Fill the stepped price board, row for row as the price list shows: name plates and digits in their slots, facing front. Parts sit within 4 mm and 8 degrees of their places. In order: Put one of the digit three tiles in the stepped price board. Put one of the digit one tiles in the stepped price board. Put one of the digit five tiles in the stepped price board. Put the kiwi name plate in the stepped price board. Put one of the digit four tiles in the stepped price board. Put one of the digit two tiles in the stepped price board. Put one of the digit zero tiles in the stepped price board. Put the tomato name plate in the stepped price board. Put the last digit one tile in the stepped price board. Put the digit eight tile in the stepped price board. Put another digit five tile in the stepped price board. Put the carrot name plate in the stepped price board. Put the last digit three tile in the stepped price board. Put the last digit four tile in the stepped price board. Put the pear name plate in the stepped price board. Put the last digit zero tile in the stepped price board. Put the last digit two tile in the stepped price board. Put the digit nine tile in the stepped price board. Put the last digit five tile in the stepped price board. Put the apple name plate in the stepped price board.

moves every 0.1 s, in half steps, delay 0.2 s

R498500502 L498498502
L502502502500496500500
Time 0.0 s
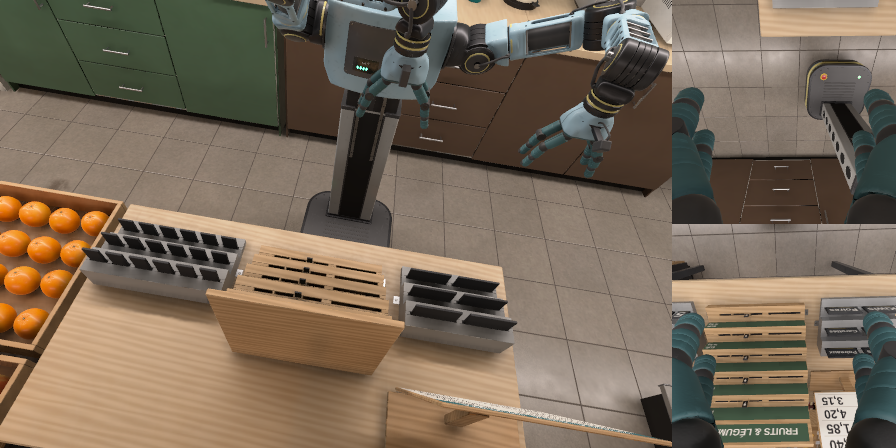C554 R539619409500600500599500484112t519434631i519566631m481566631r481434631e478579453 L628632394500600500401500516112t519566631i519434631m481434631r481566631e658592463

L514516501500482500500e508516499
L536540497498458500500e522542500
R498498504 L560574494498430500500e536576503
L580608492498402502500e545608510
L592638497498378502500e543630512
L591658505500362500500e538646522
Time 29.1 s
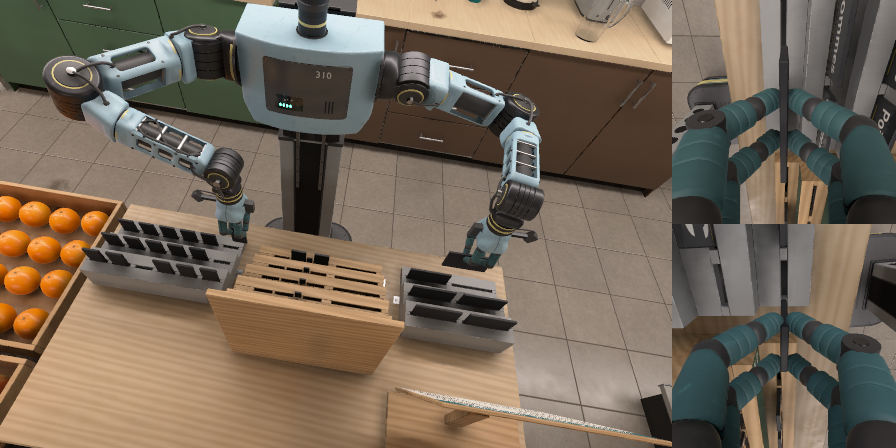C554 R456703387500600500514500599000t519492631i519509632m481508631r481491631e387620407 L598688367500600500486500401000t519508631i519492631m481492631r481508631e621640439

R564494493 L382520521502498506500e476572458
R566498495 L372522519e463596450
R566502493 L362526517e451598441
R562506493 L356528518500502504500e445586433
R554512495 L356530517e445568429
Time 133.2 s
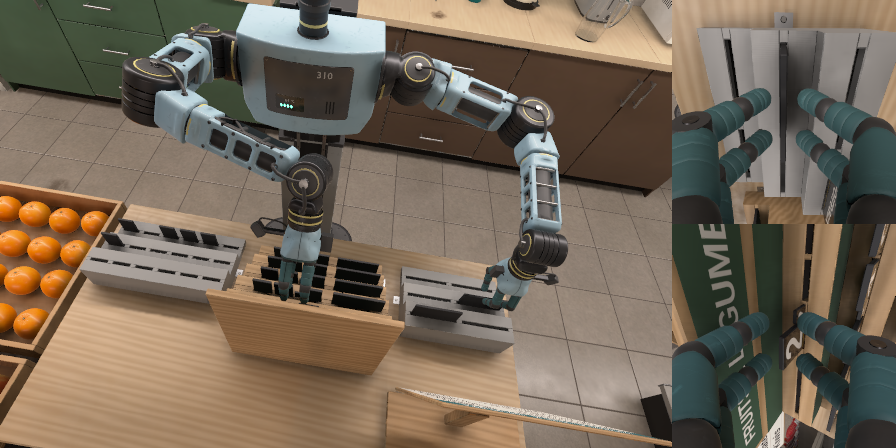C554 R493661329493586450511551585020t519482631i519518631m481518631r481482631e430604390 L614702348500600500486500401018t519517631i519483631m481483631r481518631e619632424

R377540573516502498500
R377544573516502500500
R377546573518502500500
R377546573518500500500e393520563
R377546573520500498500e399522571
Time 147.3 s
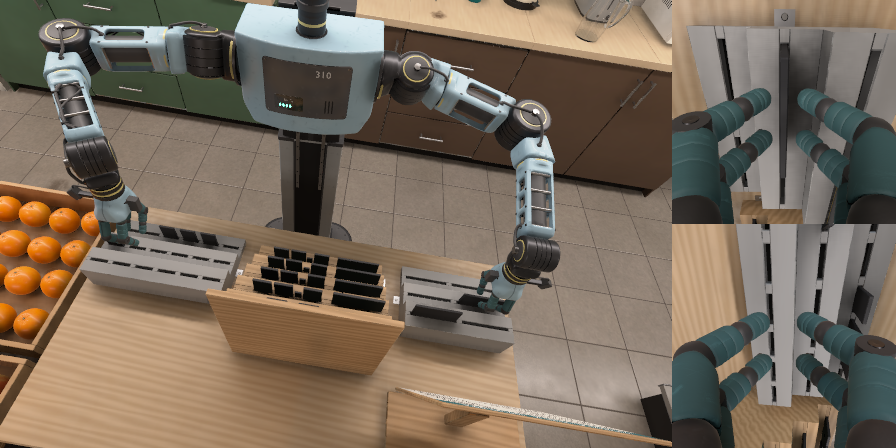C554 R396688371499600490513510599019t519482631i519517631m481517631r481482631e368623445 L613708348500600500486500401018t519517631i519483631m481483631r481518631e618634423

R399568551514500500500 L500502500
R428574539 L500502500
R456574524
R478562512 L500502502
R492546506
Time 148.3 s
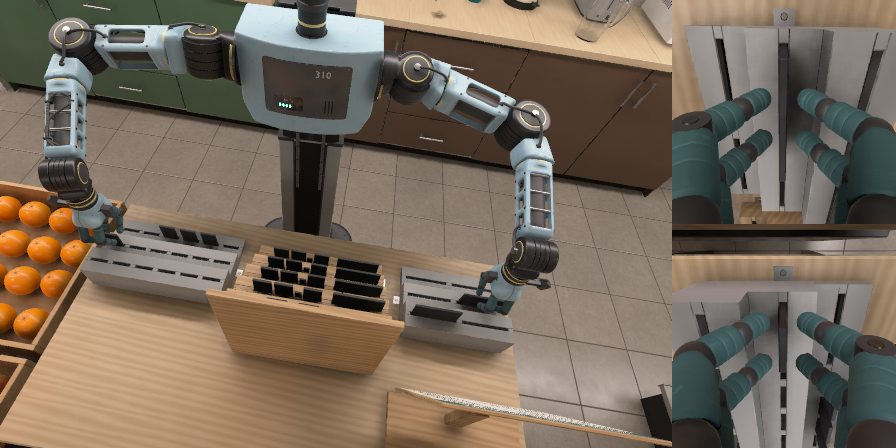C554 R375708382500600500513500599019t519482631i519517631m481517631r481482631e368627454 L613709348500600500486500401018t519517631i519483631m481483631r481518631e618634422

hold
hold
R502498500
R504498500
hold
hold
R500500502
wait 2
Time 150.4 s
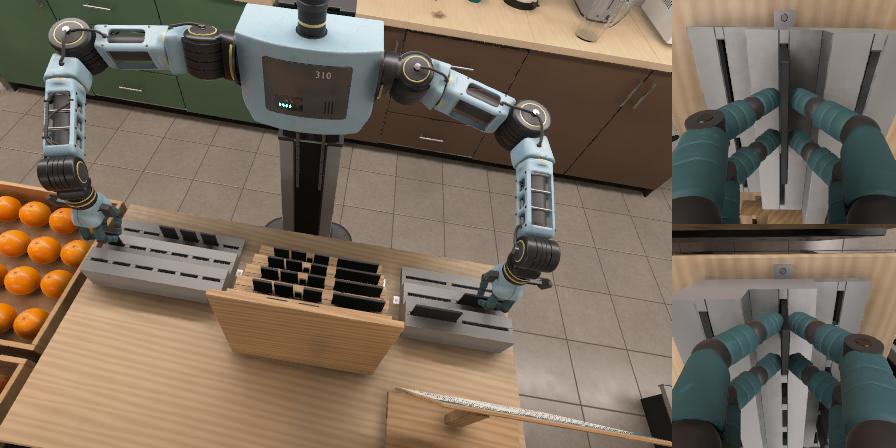C554 R375706382500600501514499599002t519492632i519510631m481509631r481491631e368627454 L613707348500600500486500401004t519510632i519490631m481491632r481510632e618633423

R592426459494500500500m500482491 L430418501494502502500i500518491m500518491
R606434453494500500500i500480490 L414424499494500502500r500483491
R615442449494500500500 L402428495494500502500
R619446449492500500500e515468420 L396434493494500504500
R621448449492500500500e519462414 L392436489492500504500
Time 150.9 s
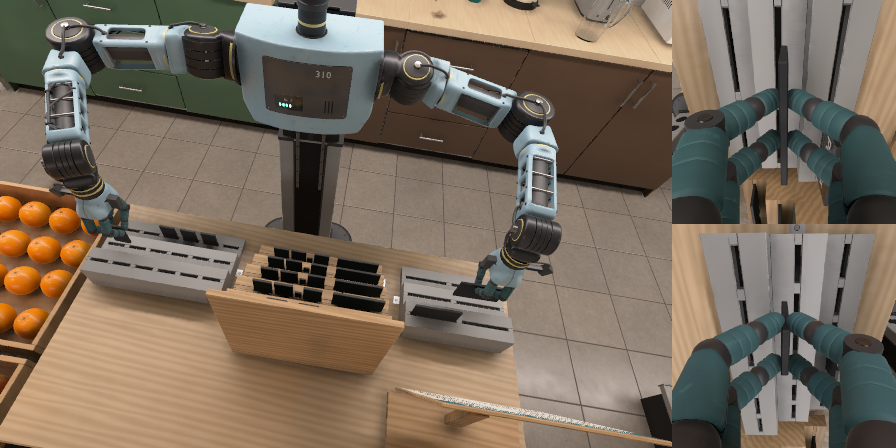C554 R388691376499600497514503599000t519493631i519510631m481509631r481492631e368625450 L604692348500600497486497401000t519508630i519491631m481492631r481509630e619630425

R619450449490500500500e527456410 L392438487492500504500
R619450449490500500500 L390440483490500504500
R621450447488500500500 L392440481490502504500e477500448
R621450447488500500500 L392442477490502506500
R621450447488500500500 L394442475490502506500
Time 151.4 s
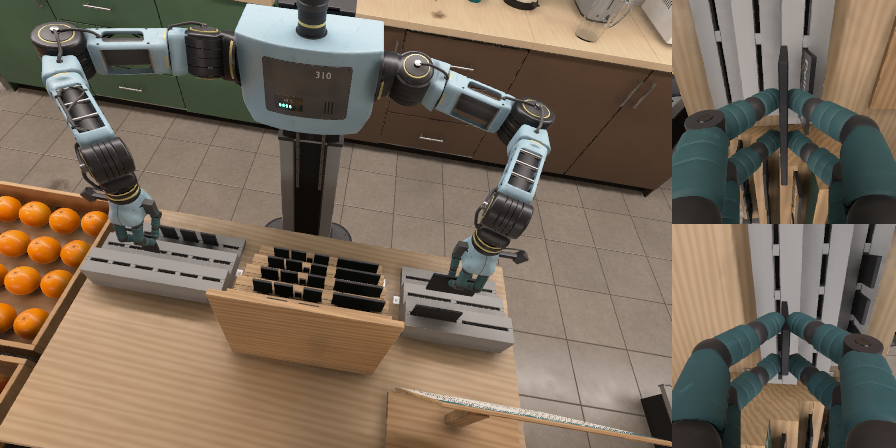C554 R412681364498600491514509599000t519493631i519510631m481509631r481492631e371618433 L582679346498600492486491401000t519508630i519491631m481492631r481509630e617630419

R621450449490500500500 L394442471490500504500
R621450449490500498500 L394442469488500504500
R621450449490500498500e579462419 L394444465488500504500
R621452449488498500500 L394448463490500504500
R621452449488498500500 L394452461490500504500
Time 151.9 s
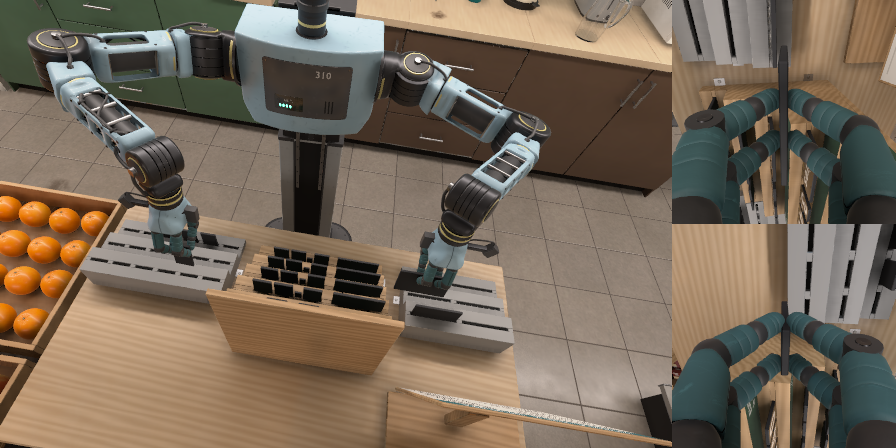C554 R436671353497599485514516598000t519493631i519510631m481509631r481492631e383610414 L561667340495599485486484402000t519508630i519491631m481492631r481509630e610630407

R621454447490500500500 L396458459490500504500
R617460449490500500500 L400470459
R612468453492500500500e599484449 L410482461492500504500
R596484461492500498500e590490459 L426502469492500502500
R578498467492500498500 L446516477492500502500
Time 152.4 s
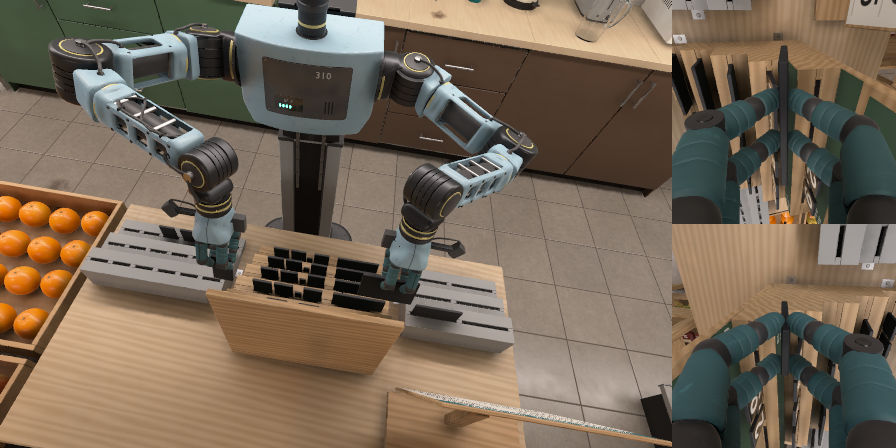C554 R460662341496598479514522597000t519493631i519510631m481509631r481492631e401604400 L540658332493597479486478403000t519508630i519491631m481492631r481509630e597629393

R552512479 L466522486
R528518488 L482522494
R512516496
L496508502
hold
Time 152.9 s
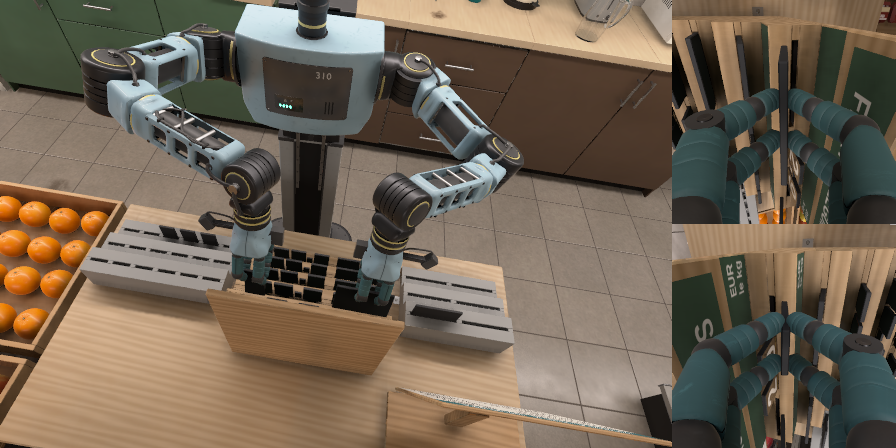C554 R475661335496597475514525596000t519493631i519510631m481509631r481492631e415603393 L529660327492597475487474404000t519508630i519491631m481492631r481509630e590630387

hold
hold
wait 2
R496498502
hold
hold
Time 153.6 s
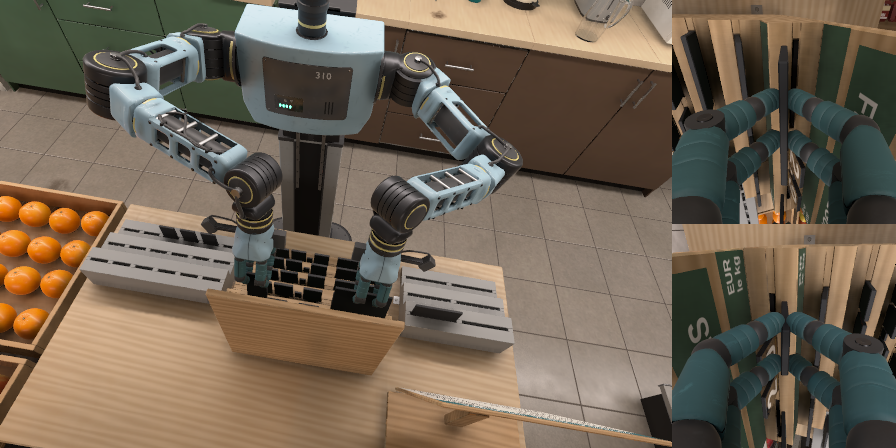C554 R476663334497597474514526596000t519493631i519510631m481509631r481492631e415604393 L529662326492596475487474404000t519508630i519491631m481492631r481509630e590631388

hold
L498498502
R498500500500498502500 L498498498500502500500
R498500494 L498500492
R496500490500498502500 L498500490
R496500488500498502500 L496502488500502500500
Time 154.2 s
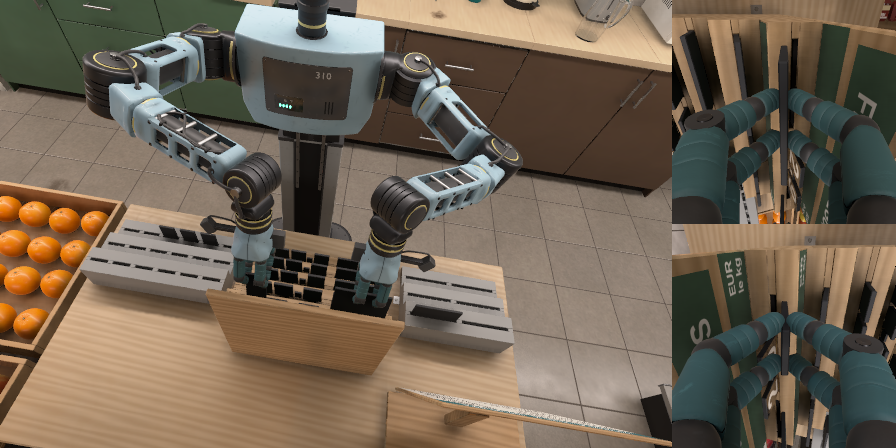C554 R476662334497597474514526596000t519493631i519510631m481509631r481492631e415604393 L529662326492596475486474404000t519508630i519491631m481492631r481509630e590631387

R496502488 L496502488
R498502490500498502500 L496504490
R498504492 L498508494498502500500
R498504496t500512494i500480489 L500510498
R498506500 L500512500
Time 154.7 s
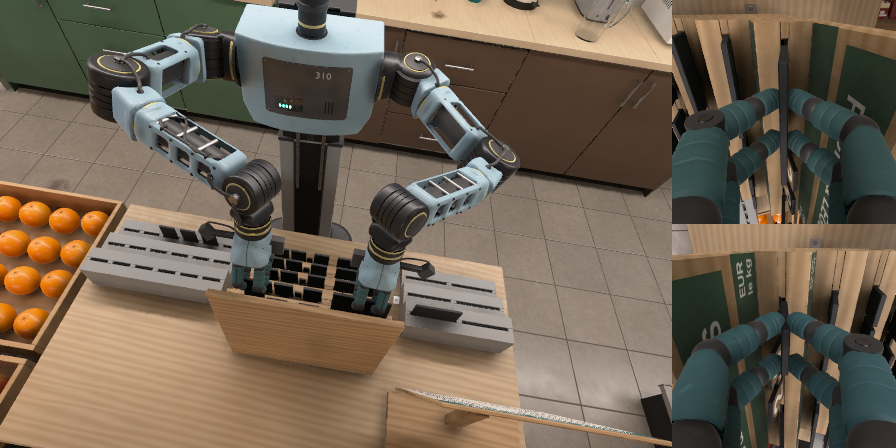C554 R475663331496597475512526596000t519493631i519510631m481509631r481492631e417605392 L528663323491597475485474405000t519508630i519491631m481492631r481509630e588631386

R500508502 L502512502
R500510502 L502510502
R498512502 L502508502500500498500
R498512502 L498506500500498492500
R498510500496500500500 L494506500496498492500
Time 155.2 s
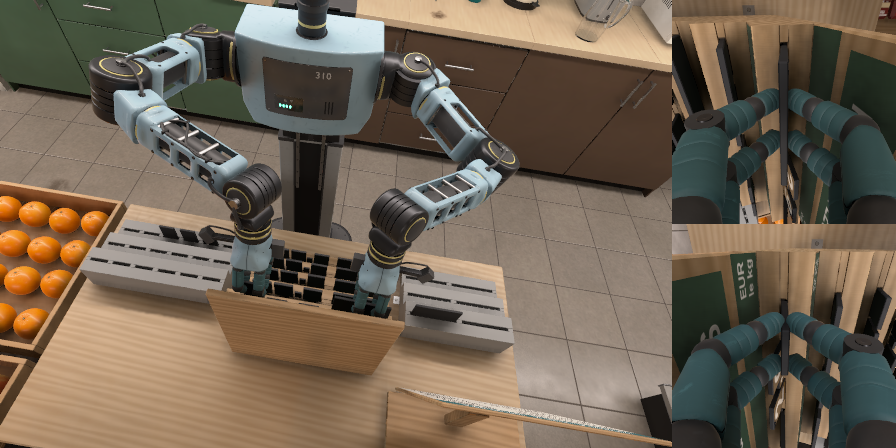C554 R475665330495597475512526596000t519493631i519509631m481509631r481492631e417606392 L529666323491596475485474405000t519508630i519491631m481492631r481509630e588632387

R498506496488500502500 L492504496488498494500
R498504494480500502500 L494502496478498498500
R498502494472500504500 L496502494472500502500
R498504494470500504500 L498504494470500504500
R498508492472500504500e492490506 L498508492472500504500
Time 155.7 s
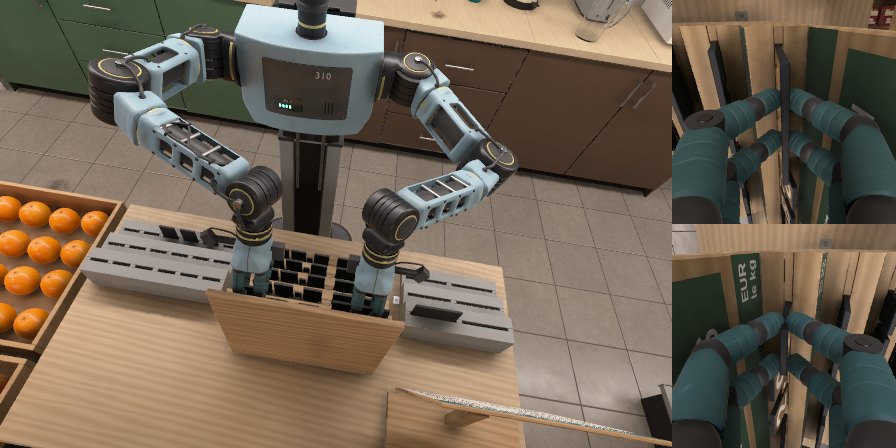C554 R475666329494595468511532594000t519493631i519509631m481508630r481492631e417606392 L528667322495595468485468407000t519508630i519491631m481492631r481509630e588632387

R496512492476500502500 L498512492476500502500
R496512492482500502500i500482491m500484492 L498512492482500502500
R496510494488500502500 L496512494488500502500
R498506496 Li500516492m500515492
R498504498496500500500 L498504498
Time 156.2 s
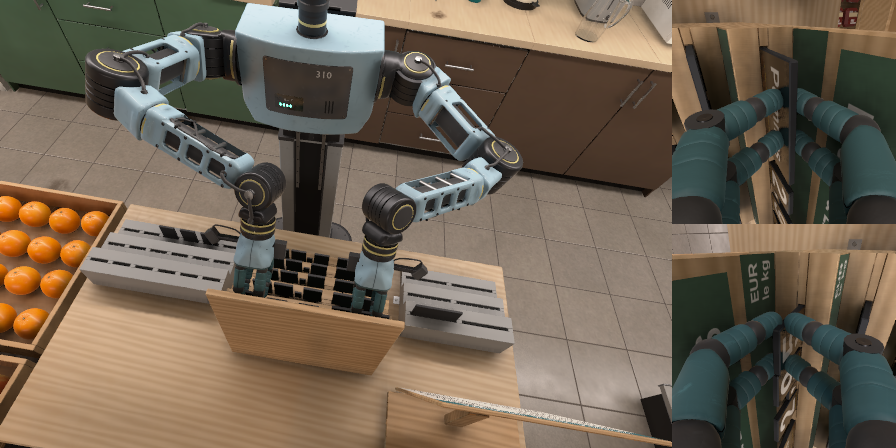C554 R475668328492588453510548587001t519491632i519508630m481507630r481490632e415605393 L528668320493588453486453413001t519510631i519493630m481493630r481511631e592634390

Ri500484493r500521489
L498500498498500500500i500514493m500514493r500480490
Rt500515493m500486494
Rt500511495i500488495m500489496r500516492 Lt500490495i500511495m500510495r500485492
R498504500496500500500t500504499i500496499m500496499r500506498 L498502500496500500500t500497499i500504499m500504499r500495498
R498506500494500500500t500499500i500501500m500501500r500499500 L498504502494500500500t500501500i500499500m500499500r500501500
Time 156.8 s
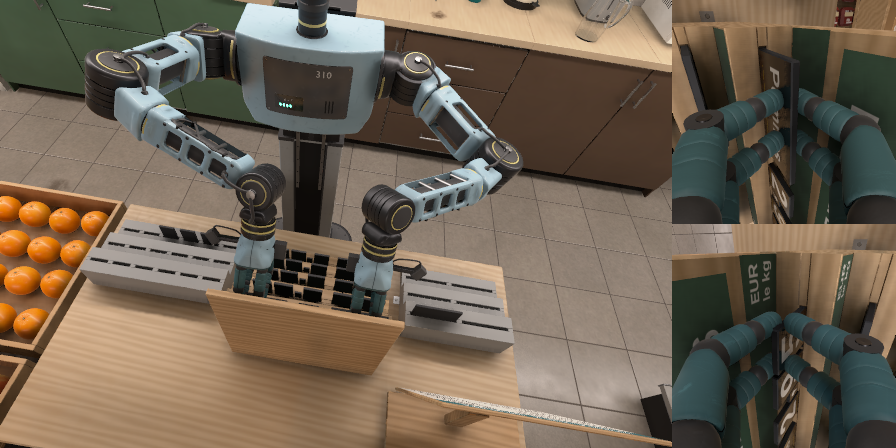C554 R475668328492587451510549586001t519491632i519508630m481507629r481490632e415605393 L528669320492587451486451414001t519510631i519493629m481493629r481511631e593635390

R498502502494500502500t500497500i500503500m500503500r500497500 L498502502494500500500t500503500i500497500m500497500r500503500
R498494502t500496499i500505500m500505500r500496499 L500494502t500504499i500495500m500495500r500504499
R498482504t500492498i500511500m500511500r500493498 L500482502t500507499i500491501m500491501r500506499
R498468506498500500500i500511501m500511501r500494499 L500468506i500490501m500490501r500504499
R494446514t500497499i500504501m500505501r500497499 L508446514t500502500i500495502m500494502r500502500
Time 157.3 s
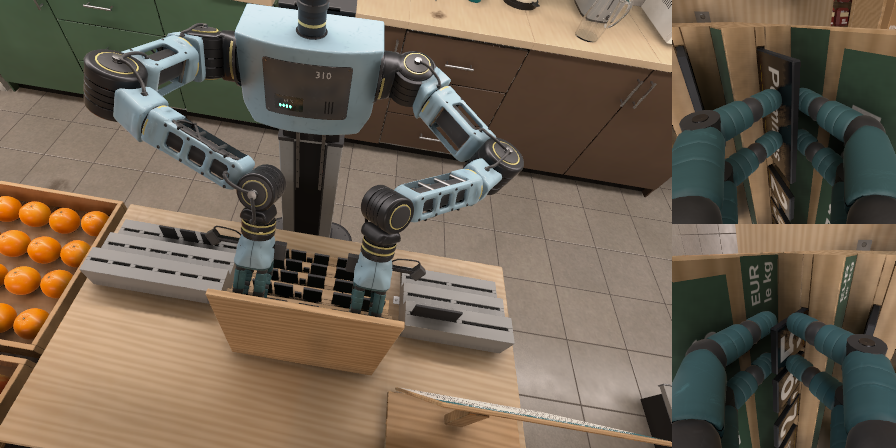C554 R474669327491586449510551585008t519487632i519511630m481510630r481486632e415605393 L528669320492586449486449415008t519514632i519490629m481491629r481515632e594635391

R484426528 L518426524m500498501e516470508
R467418554r500501500 L542418546e540462528
R451420583t500501500 L567418567e559466547
R439432601 L581430583500500500500e573472567
R435444609e421472565 L587444589
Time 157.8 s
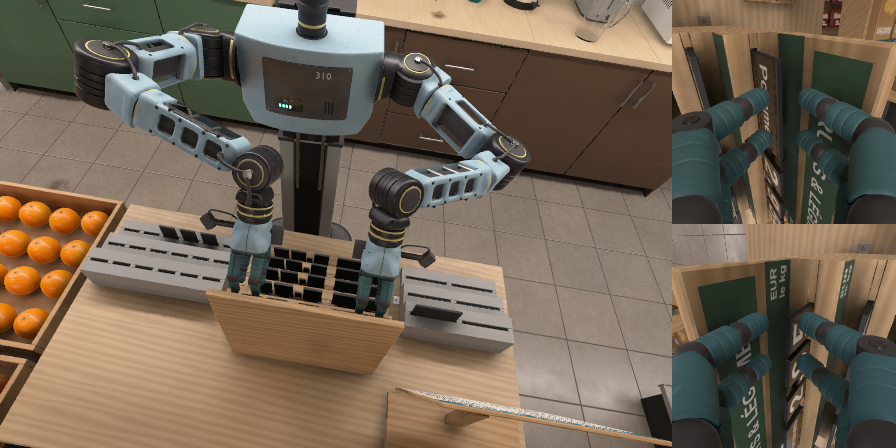C554 R472658331491585448510552585020t519482631i519518631m481518631r481482631e411600396 L530659322492585449486448416019t519518631i519482631m481482631r481518631e596631392

R441460599e429482561 L579460581
R449476585e441490553 L569476569
R463492560 L551494549
R474506540 L532506532
R484508522 L518508518
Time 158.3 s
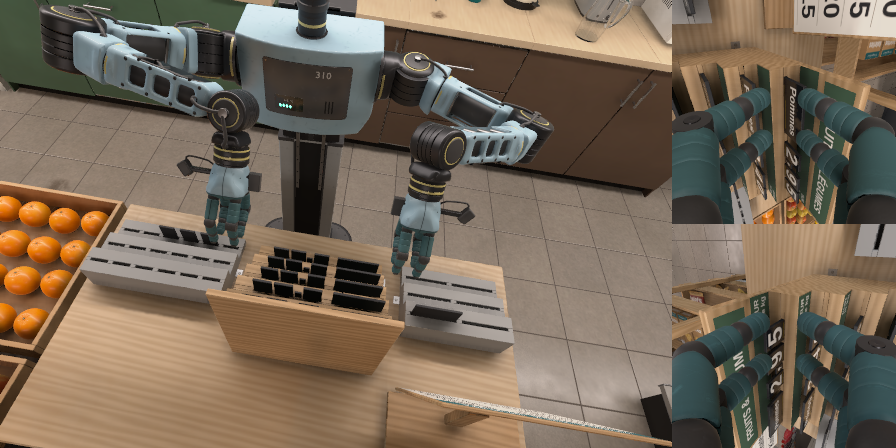C554 R461648350492585448510553584019t519482631i519517631m481518631r481482631e396595409 L546648338492585448486447416019t519518631i519482631m481483631r481518631e611626407

R492506512
hold
hold
hold
hold
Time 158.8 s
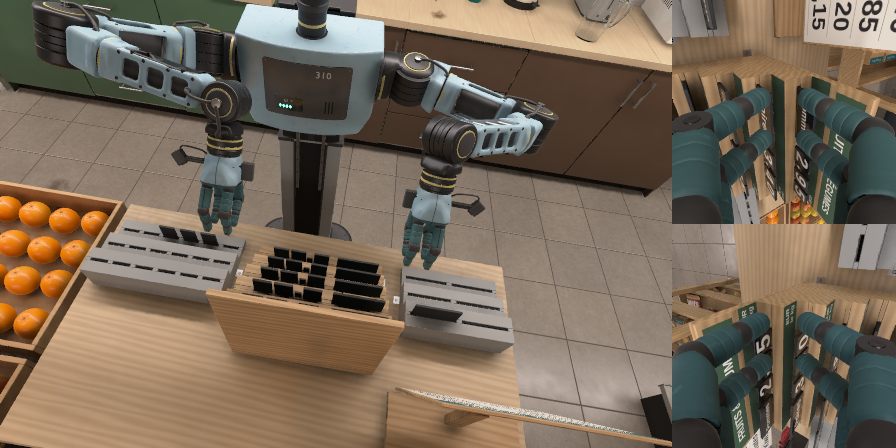C554 R458648355491585448510552585019t519482631i519517631m481518631r481482631e392595412 L551649342492585449486448416019t519518631i519482631m481483631r481518631e614626413

hold
hold
hold
hold
hold
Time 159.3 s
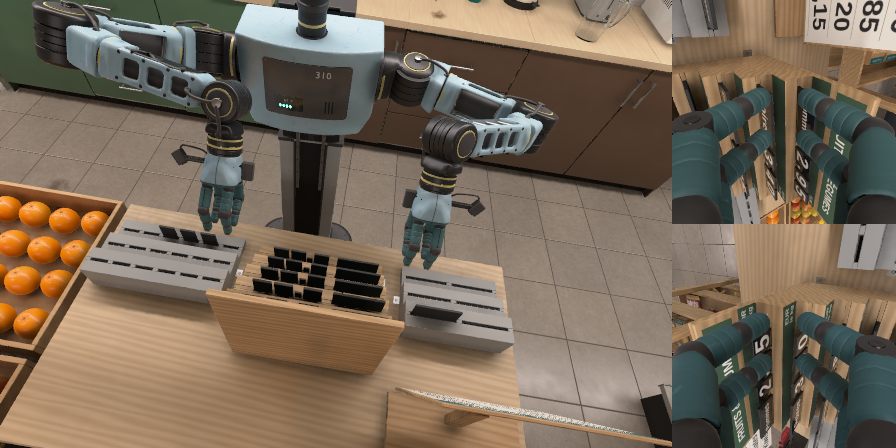C554 R458648355491585449510552585019t519482631i519517631m481518631r481482631e392595412 L551649342492586449486448416019t519518631i519482631m481483631r481518631e614626413

hold
hold
hold
hold
hold
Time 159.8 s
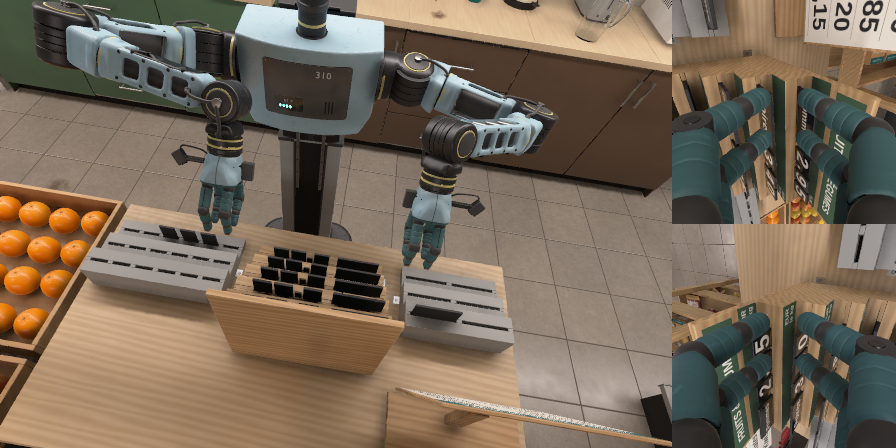C554 R458648355491585449510552585019t519482631i519517631m481518631r481482631e392595412 L551649342492586449486448416019t519518631i519482631m481483631r481518631e614626413

hold
hold
hold
hold
hold
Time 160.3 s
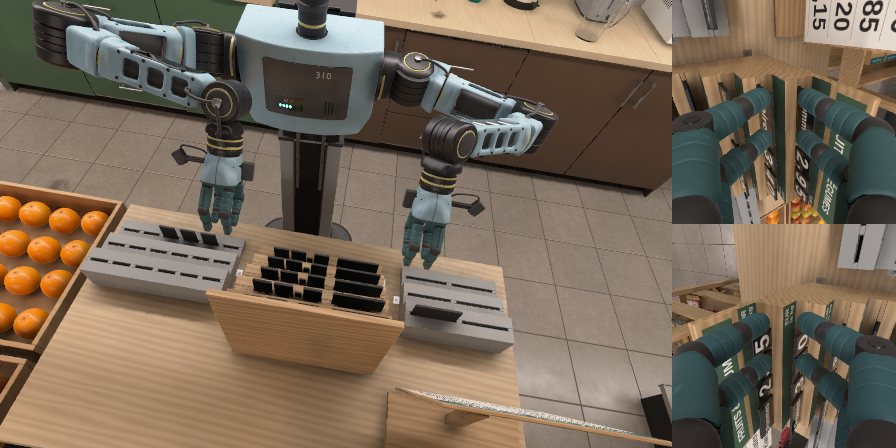C554 R458648355491585449510552585019t519482631i519517631m481518631r481482631e392595412 L551649342492586449486448416019t519518631i519482631m481483631r481518631e614626413

hold
hold
hold
hold
hold
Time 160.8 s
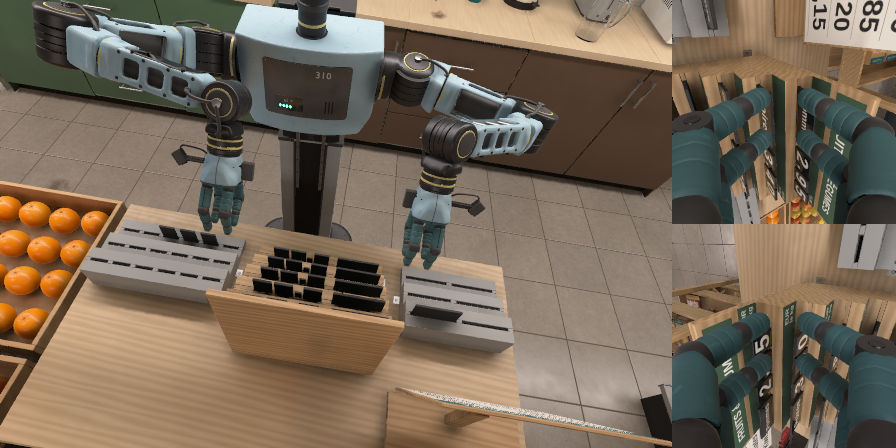C554 R458648355491585449510552585019t519482631i519517631m481518631r481482631e392595412 L551649342492586449486448416019t519518631i519482631m481483631r481518631e614626413

done
